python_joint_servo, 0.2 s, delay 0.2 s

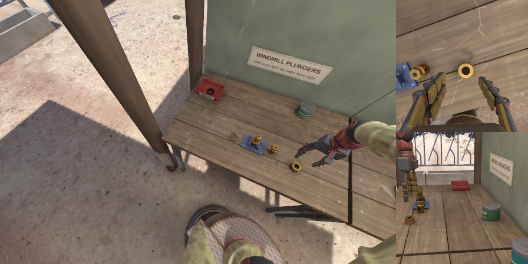R joints -8 8 30 95 1 46 -2, 563 78 1014, 0 1 -100, 15 -99 -1, 68. Torso joints 243. Base. Camera 17 240 1716, 30 36 -88, 76 -65 0
arm.servo_j([-0.137, 0.144, 0.521, 1.658, 0.019, 0.808, -0.031])
arm.gripper.move(0.068)
torso.move(0.243)
base.move(0.000, 0.000, 0.000)

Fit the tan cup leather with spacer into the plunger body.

arm.servo_j([-0.121, 0.218, 0.579, 1.652, 0.000, 0.692, -0.020])
